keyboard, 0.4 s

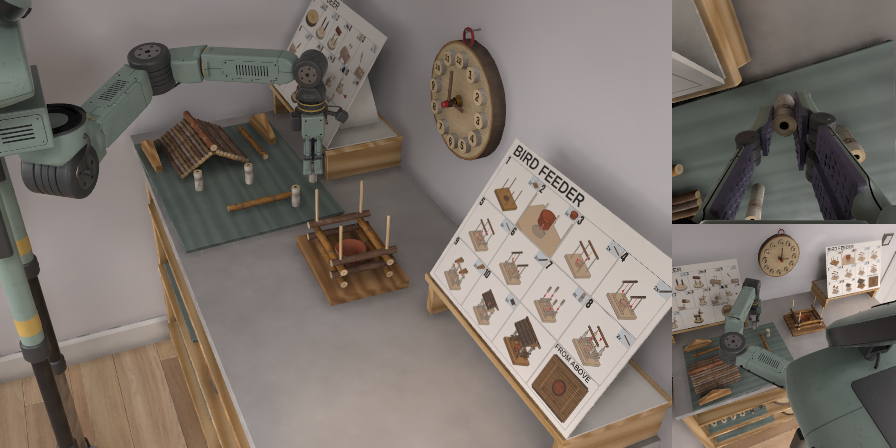R -51 909 1557, 0 100 0, 13 0 -99, 18. Base. Camera 982, 0 57 82, 100 -1 0

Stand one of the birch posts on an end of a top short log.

> d25 r61 s55 x7
